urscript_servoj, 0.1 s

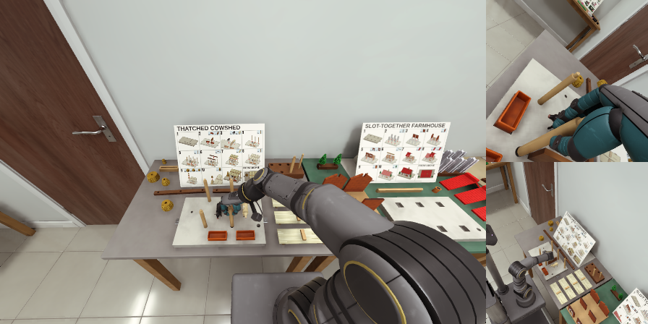R joints -24 -7 -6 133 50 42 -92, 340 195 128, 2 3 -100, 26 96 3, 6, tips 13 28 104, 20 47 106, 5 46 105. Torso joints 484. Base. Camera 22 157 662, 74 -2 -68, -2 -100 0
servoj([-0.4133, -0.1157, -0.1013, 2.3181, 0.8740, 0.7303, -1.6084])
rq_move(238)
set_thumb([0.013, 0.028, 0.104])
set_index([0.020, 0.047, 0.106])
set_middle([0.005, 0.046, 0.105])
set_torso([0.484])
set_base([0.000, 0.000, 0.0000])

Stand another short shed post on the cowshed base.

servoj([-0.4169, -0.1003, -0.1029, 2.3297, 0.8995, 0.7127, -1.6384])
rq_move(255)
set_thumb([0.014, 0.040, 0.100])
set_index([0.018, 0.040, 0.102])
set_middle([0.004, 0.041, 0.103])
set_base([0.000, 0.000, 0.0001])
